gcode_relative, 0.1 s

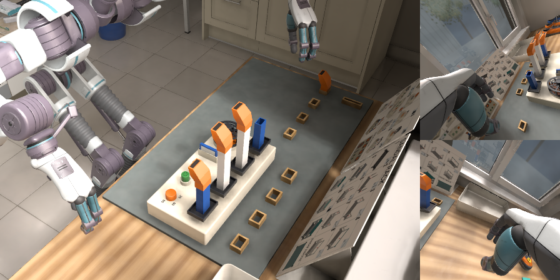R 641 -623 235, 0 0 -100, 97 -26 0, 45, tips 22 26 153, 30 90 155, 6 91 155. L 794 174 301, 17 -14 -98, -77 60 -22, 55, tips 21 -20 153, 34 -95 155, 9 -95 154. Base. Camera 1241 -1024 1077, -40 62 -68, 83 55 1

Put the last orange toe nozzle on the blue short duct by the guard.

T1 G91 G1 X0.0 Y0.0 Z0.0 A0.0 B0.0 C0.0 S44.6
T2 G91 G1 X0.0 Y21.5 Z-6.8 A-0.4 B-0.8 C2.9 S54.9
